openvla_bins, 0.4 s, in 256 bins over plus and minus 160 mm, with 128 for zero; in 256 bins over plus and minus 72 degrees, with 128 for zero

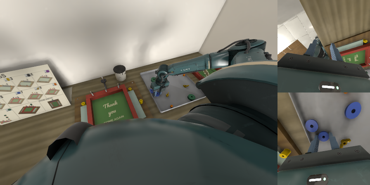R 137 8 678, 1 59 80, 92 -31 22, 34. L -449 203 258, 0 61 79, 24 -77 59, 45. Base. Head -31 53. Camera 1365, 0 -60 -80

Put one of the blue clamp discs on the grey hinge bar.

128 122 120 128 128 128 0 128 128 128 128 128 128 105 128 128 128 128 128
